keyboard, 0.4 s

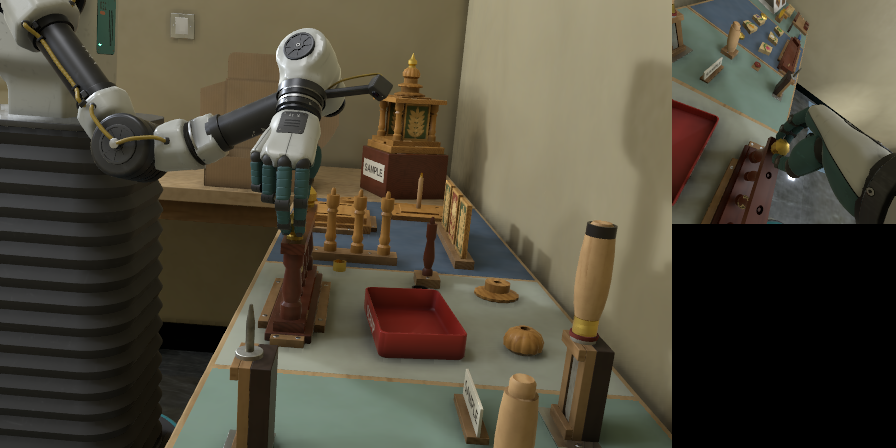R -38 184 774, 0 100 0, -15 0 -99, 21, tips 15 28 124, 24 64 125, 7 65 126, -10 40 64, -21 40 58. Base. Camera 1117, 2 23 97, 100 -7 0

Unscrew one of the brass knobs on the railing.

> a1 s1 q34 x16 thumb -1 -1 0 index 0 -2 0 middle 0 -2 -1 ring 0 0 -3 little 0 0 -3
